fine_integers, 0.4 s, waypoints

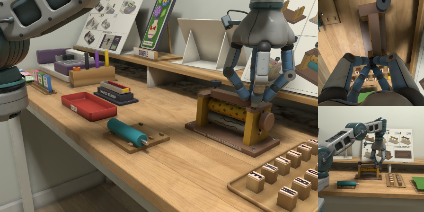R 605 -372 123, 0 0 -100, 55 -83 0, 20, tips 0 -20 156, 21 0 156, 0 20 156, -18 0 155. Base. Camera 87 -639 280, 65 69 -32, 73 -69 1
60521,-37203,12304,30074,9056,-32,2043,0,-1974,15565,2119,0,15636,0,1968,15586,-1804,0,15508,0,0,0

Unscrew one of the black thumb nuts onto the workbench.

60748,-36905,12389,25992,17729,0,544,0,-1074,15065,112,0,14573,0,159,14601,-105,0,14508,-6,0,-3
